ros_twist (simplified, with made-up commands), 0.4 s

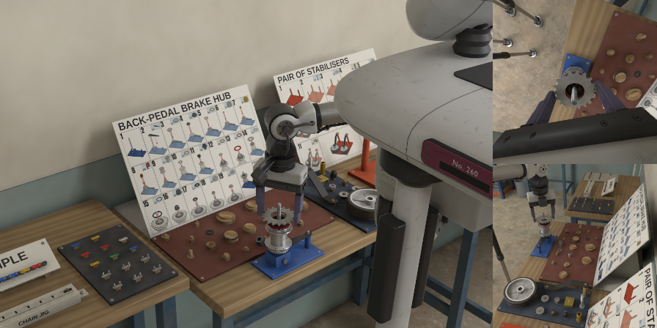R 606 10 134, 0 0 -100, 82 58 0, 75. Camera -443 791 948, 74 -49 -47, -55 -84 1

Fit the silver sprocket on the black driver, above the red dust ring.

twist: {linear: {x: 0.001, y: -0.001, z: -0.010}, angular: {x: 0.00, y: 0.01, z: 0.00}}
gripper: {position: 0.069}
